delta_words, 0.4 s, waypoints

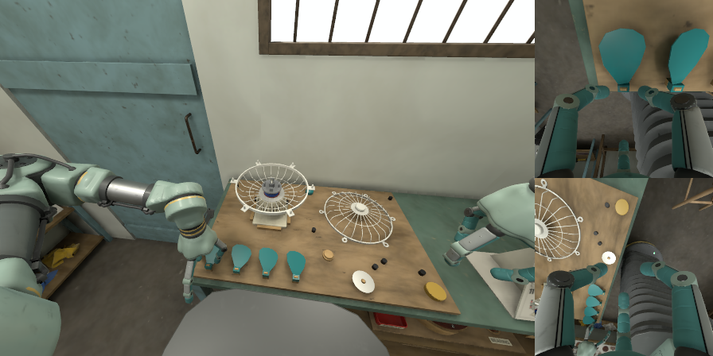R 357 305 151, 0 100 0, -34 0 -94, 54, tips 0 -35 146, 31 18 146, -31 18 147. L -180 522 236, -1 99 -10, 92 5 38, 88, tips 0 32 146, 27 -16 147, -80 -46 138. Base. Camera 593, 0 64 77, 100 0 0

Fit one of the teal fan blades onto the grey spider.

R open 1t500500500i501500500m500500500 L left 1 down 26 away 1 tipleft 1 open 6t500500500i500500500m492496495 B500500500
